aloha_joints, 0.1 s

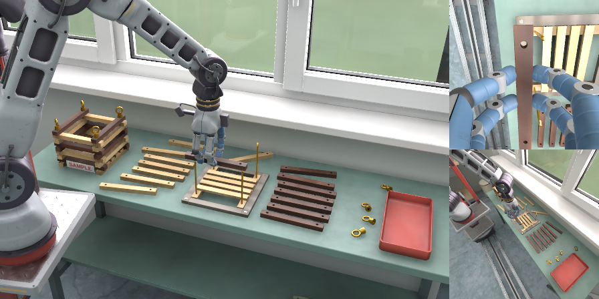R joints -35 21 112 0 47 -44, 717 278 881, 0 0 -100, 20 98 0, 12, tips 18 -14 146, 18 15 146, -18 14 146, -18 -14 146. Torso joints 296. Base. Camera 932 -828 1584, -13 85 -52, 99 16 0
[-0.604, 0.361, 1.960, 0.003, 0.820, -0.768, 0.10, 0.018, -0.014, 0.146, 0.018, 0.015, 0.146, -0.018, 0.014, 0.146, -0.018, -0.014, 0.146, 0.296, 0.000, 0.000, 0.000]

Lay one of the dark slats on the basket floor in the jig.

[-0.611, 0.371, 1.948, 0.013, 0.819, -0.777, 0.00, 0.018, 0.000, 0.140, 0.018, -0.003, 0.138, -0.018, -0.004, 0.137, -0.018, 0.004, 0.138, 0.296, 0.000, 0.000, 0.000]
